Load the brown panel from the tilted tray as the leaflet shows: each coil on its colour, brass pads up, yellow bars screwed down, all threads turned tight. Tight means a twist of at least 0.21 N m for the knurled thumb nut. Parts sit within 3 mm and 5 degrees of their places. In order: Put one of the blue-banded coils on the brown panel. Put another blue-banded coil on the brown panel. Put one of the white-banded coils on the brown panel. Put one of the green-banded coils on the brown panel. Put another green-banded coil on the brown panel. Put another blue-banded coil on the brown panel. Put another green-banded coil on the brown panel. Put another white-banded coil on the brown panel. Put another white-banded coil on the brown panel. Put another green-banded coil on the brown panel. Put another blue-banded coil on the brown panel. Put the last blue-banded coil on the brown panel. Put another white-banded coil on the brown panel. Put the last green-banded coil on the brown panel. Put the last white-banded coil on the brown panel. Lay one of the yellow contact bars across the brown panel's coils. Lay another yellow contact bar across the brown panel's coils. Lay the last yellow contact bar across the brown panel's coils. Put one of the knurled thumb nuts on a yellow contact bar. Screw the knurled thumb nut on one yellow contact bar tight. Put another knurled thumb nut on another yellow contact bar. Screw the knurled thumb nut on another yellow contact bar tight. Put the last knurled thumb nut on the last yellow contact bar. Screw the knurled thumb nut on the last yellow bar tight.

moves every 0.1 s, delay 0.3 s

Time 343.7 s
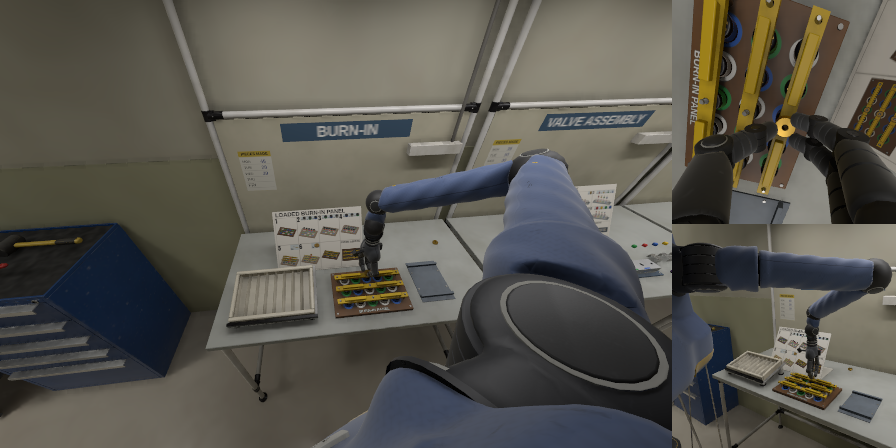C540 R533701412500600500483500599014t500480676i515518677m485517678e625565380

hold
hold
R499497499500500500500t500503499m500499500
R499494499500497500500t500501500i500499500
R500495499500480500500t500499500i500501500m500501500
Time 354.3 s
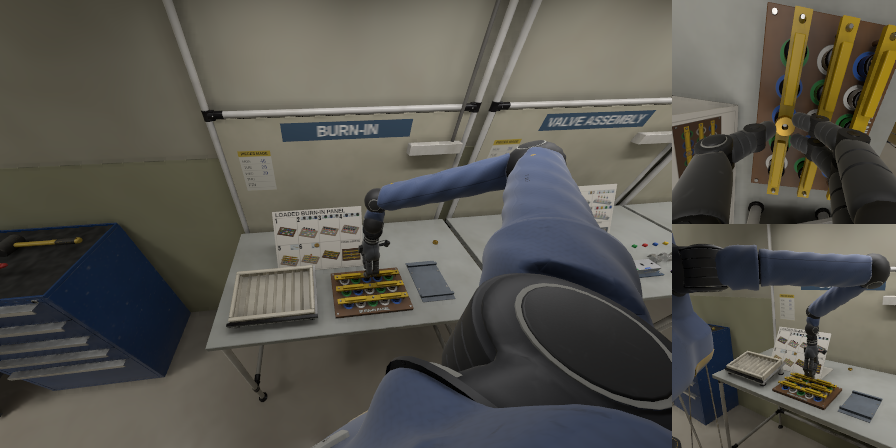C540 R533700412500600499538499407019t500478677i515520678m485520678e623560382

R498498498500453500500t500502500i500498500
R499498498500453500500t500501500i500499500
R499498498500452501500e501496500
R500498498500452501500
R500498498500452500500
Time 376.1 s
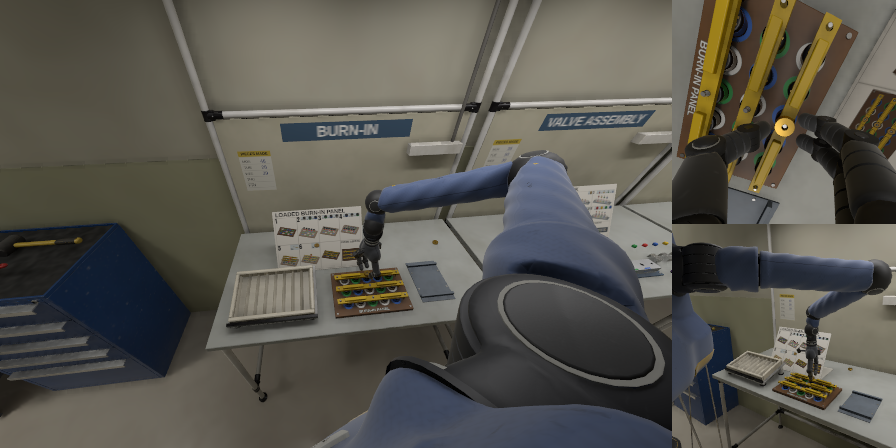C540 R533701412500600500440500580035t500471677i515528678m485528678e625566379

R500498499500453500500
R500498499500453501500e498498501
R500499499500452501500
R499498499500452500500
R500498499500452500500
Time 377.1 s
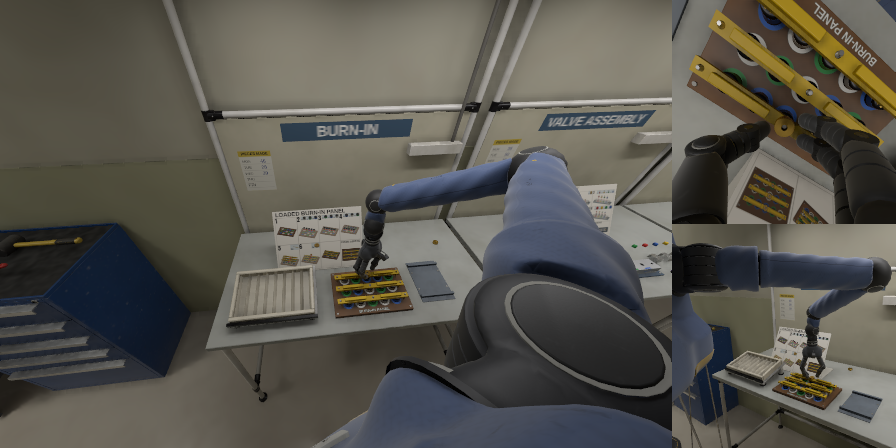C540 R533701412500600499435500424035t500470677i515528678m485528678e624563381

R499498499500452500500
R499499498500452500500
R500499498500452501500
R499498498500453501500e499497501
R500498499501468500500
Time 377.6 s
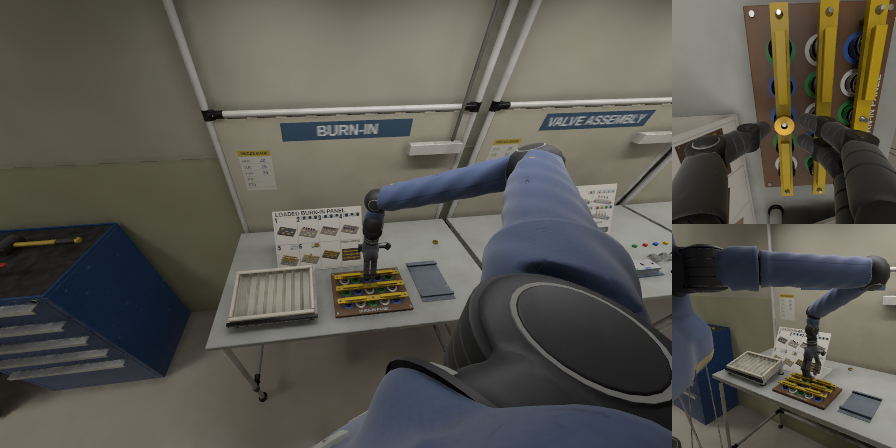C540 R533701412500600499519499402035t500470677i515528678m485528678e623562381

hold
R500499498500498500500
hold
hold
R499501500496501500500
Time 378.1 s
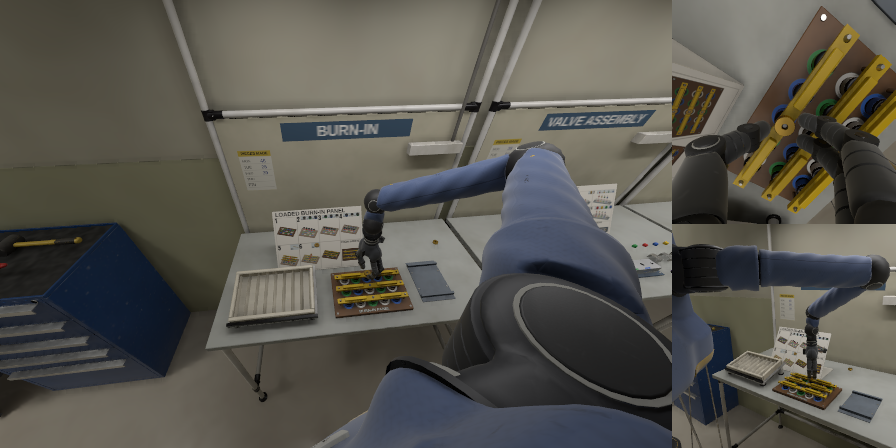C540 R533701412500600500561499421035t500470677i515528678m485528678e623561382

R498505501492501499500
R498506501494500499500
R499505500
hold
R500499498
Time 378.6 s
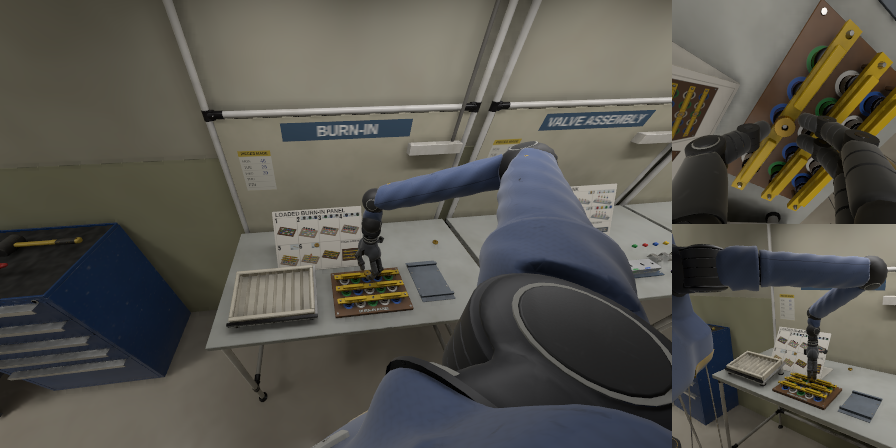C540 R532703412501600492561493421035t500470677i515528678m485528678e619562384

Rt500504500i500496500m500496500
Rt500512500i500488500m500488500
Rt500512500i500488500m500488500
Rt500505500i500498499m500496500
Rt500503497i500494496m500500498
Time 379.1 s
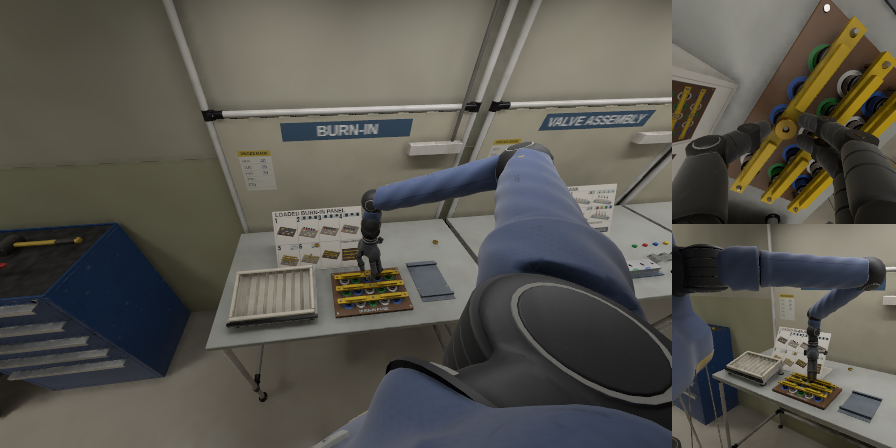C540 R532704412501600492561493421028t500475677i515527679m485524678e618562384

Rt500512494i500486494m500494496
Rt500520490i500479492m500486493
Rt500520491i500478492
R500498499500500500500t500521491i500476492m500487495
R501497501500503500500
R501497503501508499500
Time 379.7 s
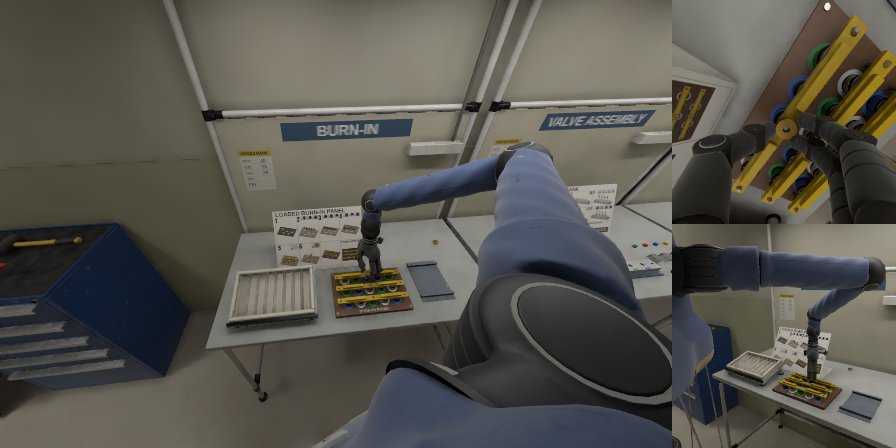C540 R532704412501600492561493421021t500479675i515526679m485518676e618562384

R501497503501522498500
R501497502501536497500e501502499
R502497501501542496500t500520492m500484495
R501497500501541496500
R500497500501528497500m500482494
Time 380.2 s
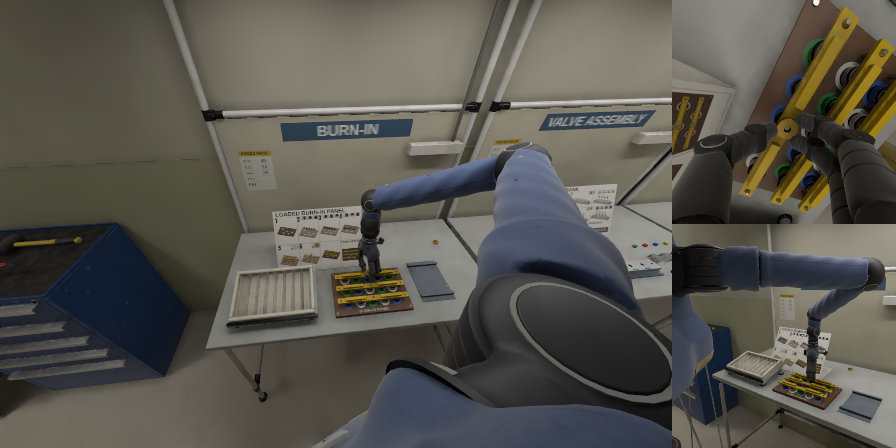C540 R533704413501600491540491409017t500481675i515523678m485519677e619563384

R499497499501514499500
R499498499501506500500
Ri500482493m500480492
hold
hold
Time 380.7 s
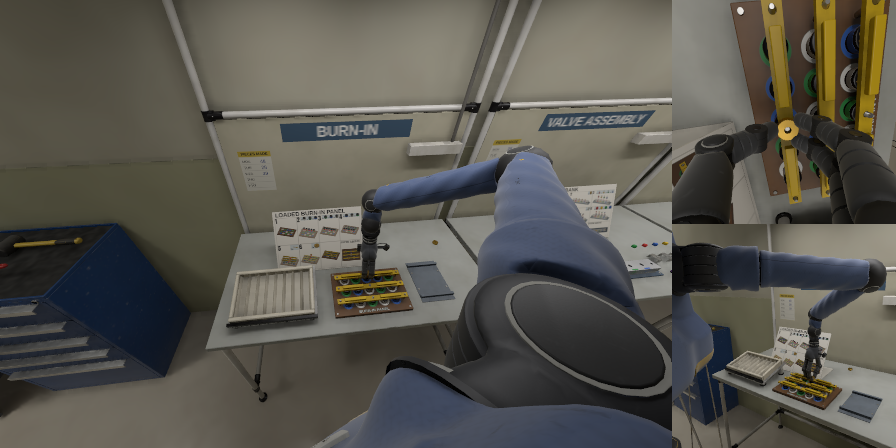C540 R533704413501600491492492401018t500481675i515521678m485521678e619565383

R498498497500500500500t500510496i500491497m500489496
R499498496500498500500t500499500i500499500m500499500
R499498496500493500500t500499500i500502500m500502500
R499498496500485501500t500498500i500503500m500504501e499497501
R499498497500474502500t500498499i500504499m500505500e498495502
R499498498500465503500t500494500i500506500m500507500
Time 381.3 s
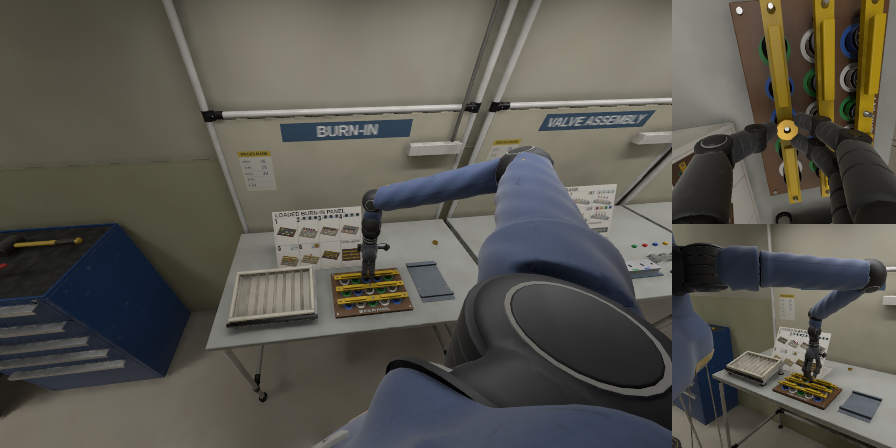C540 R533704413501600491495491400020t500479676i515522679m485520678e619565383

R499499498500460504500t500493500
R499499498499462504500t500502501i500495500m500494500
R500499498500477502500t500510501i500487500m500488500
R500498499500493500500m500487500
Rt500500499i500497498m500499499
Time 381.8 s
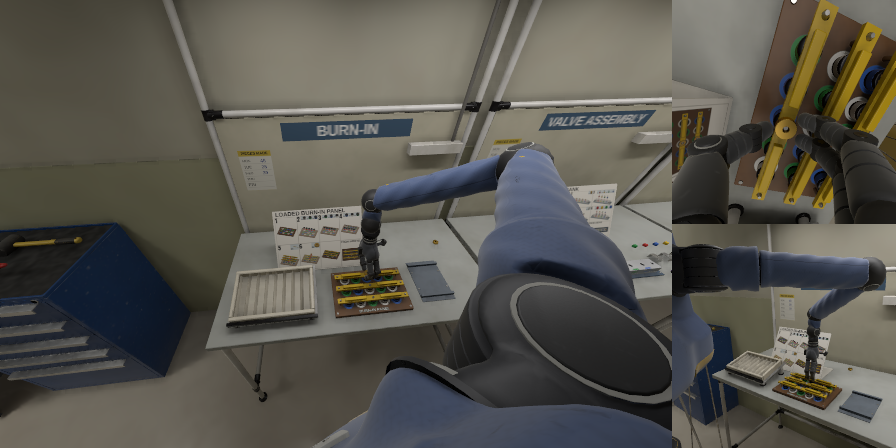C540 R533704412501600492551492414034t500472676i515528678m485528678e619563384

Rt500507495i500491495m500497497
R500499500501501500500t500516492i500484493m500490495
Rt500522490i500479492m500485493
Rt500520491
Rt500521491i500477491
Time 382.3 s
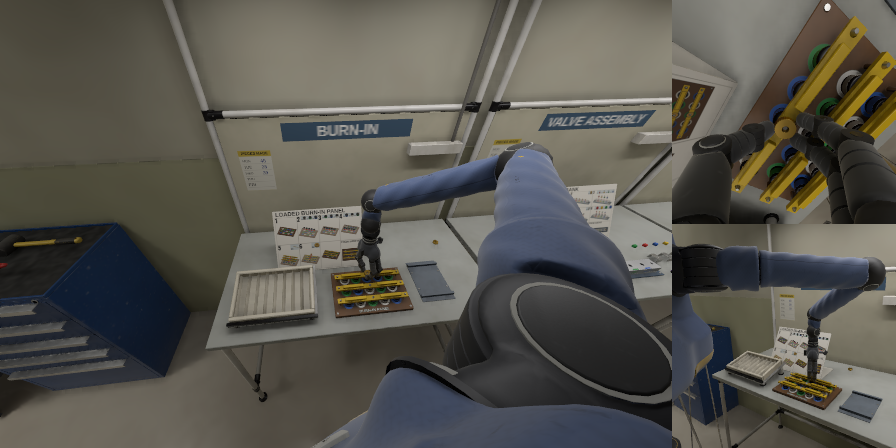C540 R533704412501600491562492422022t500478676i515526679m485518677e619563384

R500497502500503500500m500487495
R500497503501509500500
R501497503501521498500i500476491
R502497503501531497500e500500500
R502497502501535497500i500480492m500485494
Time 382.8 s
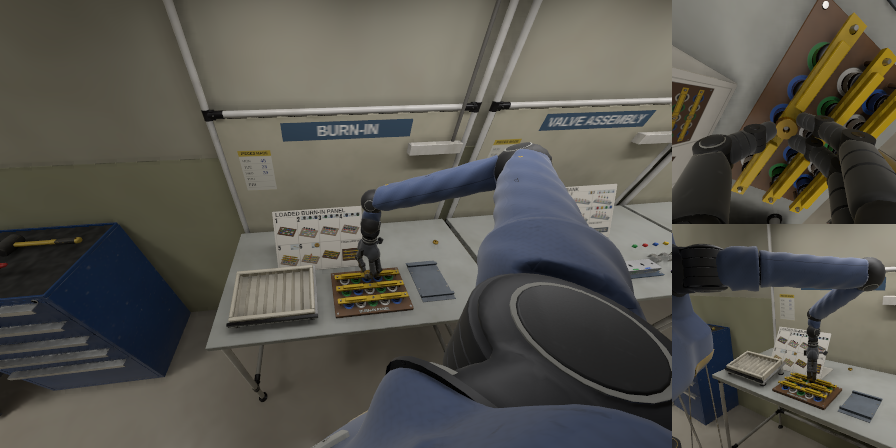C540 R532704412501600491556492418018t500481675i515525679m485517677e618563384

R501497501501533497500
R501497501501524498500
R500497500501514499500
Rt500518492i500483493m500480492
hold
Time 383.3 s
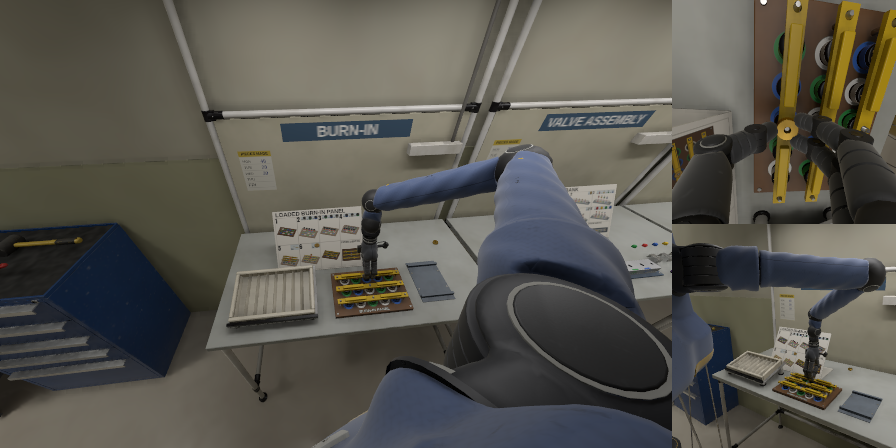C540 R533704413501600491507491401017t500481675i515522678m485520677e619564384

hold
R498497500500506499500
R499497500500510499500
R499497500501510499500
R499497500501507499500
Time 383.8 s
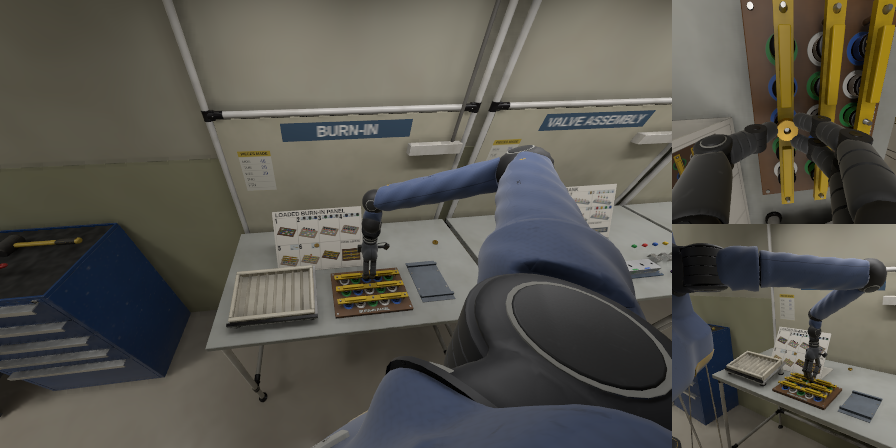C540 R533704413501600491500491400017t500481675i515521678m485520677e619564384

hold
R498497500500503500500
hold
hold
R498497498501500500500t500509497i500492498m500489497
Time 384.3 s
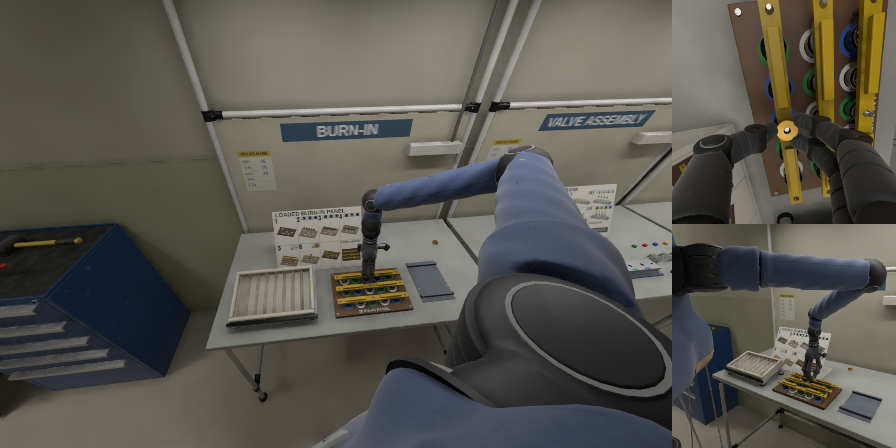C540 R533704413501600491492491401017t500481675i515521677m485520677e619564384

R498497496501498500500t500499500i500499500m500499500
R499497496500493501500t500499500i500502500m500502500
R499498497500486501500t500498500i500503500m500504500e499497501
R499498498500474502500t500498500i500504500m500505500
R499498498500464503500t500496500i500505500m500506500
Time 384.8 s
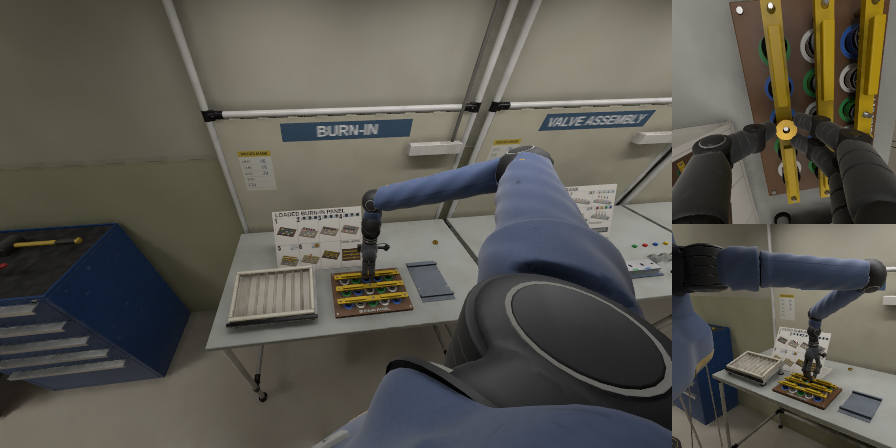C540 R533704412501600491498491400021t500478676i515522678m485520678e619564383

R499499498500460504500t500494500m500505500
R499499499500462503500t500502501i500495500m500496500e496497503
R500498499500478502500t500510501i500488500m500489500
hold
Rt500500499i500496498m500501500
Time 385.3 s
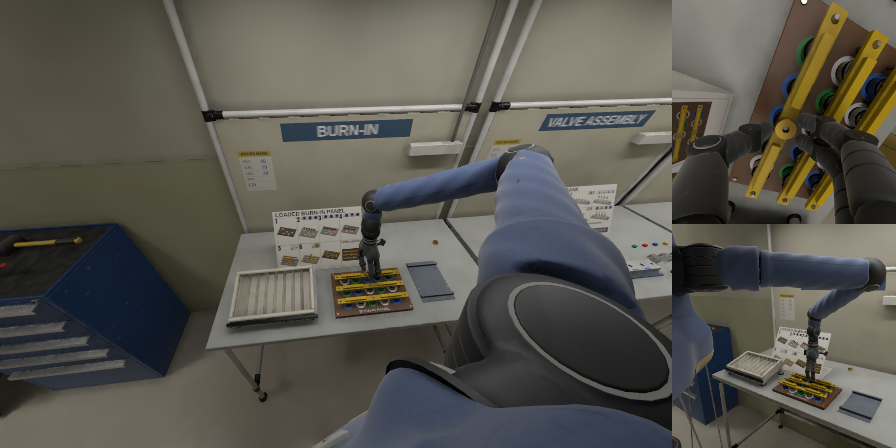C540 R533704412501600492557493418031t500473676i515526678m485526678e618563384

Rt500507496i500491496m500498498
Rt500516492i500484493m500491495
Rt500522490i500479492m500485494
Ri500478492m500487495
Rt500521491i500476491m500486495
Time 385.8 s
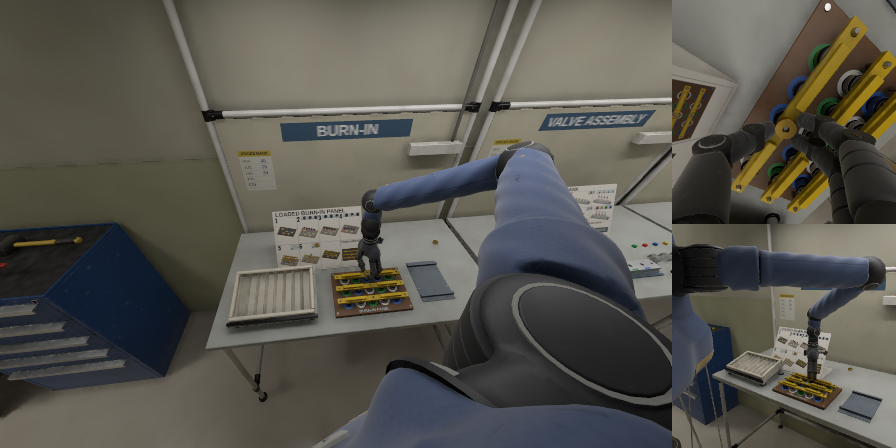C540 R532704412501600492561493421022t500478676i515526679m485519677e619562384

R501498497500503499500
R501498496500509499500
R502498496501520498500i500478492m500488496
R503498496501531497500
R503498496501535497500t500522491i500483494m500491497
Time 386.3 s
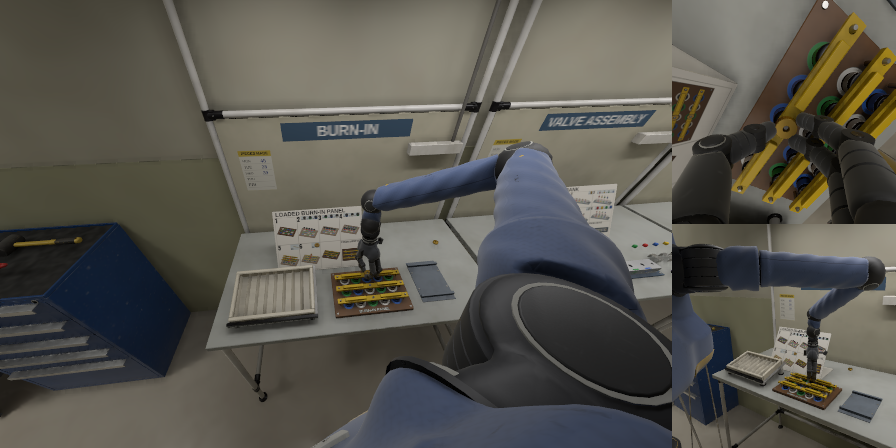C540 R532704412501600491556492418018t500479675i515524679m485515676e618562384

R502498496500533497500
R502498496500524498500
R501498496500514498500
hold
hold
